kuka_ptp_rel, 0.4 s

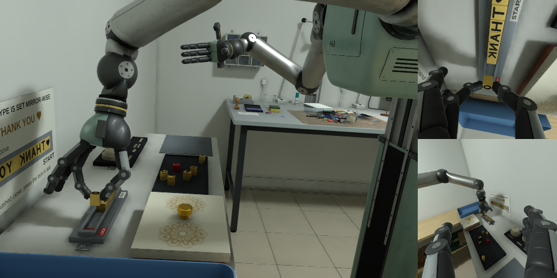R joints -15 48 40 120 -64 36 150, 454 -292 1124, 47 88 -7, 87 -47 -12, 126, tips 0 -75 145, 23 74 147, 0 74 147, -23 74 147. L joints 96 13 -123 65 -76 1 143, 652 233 870, 10 34 -94, -99 0 -10, 13, tips 0 17 144, 23 -78 145, 0 -14 146, -23 -77 145. Torso joints 738. Base. Camera 474 819 1152, -5 -96 -27, -100 3 7

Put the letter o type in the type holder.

L: PTP_REL {A1 -0.27, A2 -0.02, A3 -0.05, A4 -0.35, A5 0.20, A6 -0.06, A7 -0.04}
L: GRIP(0.2)
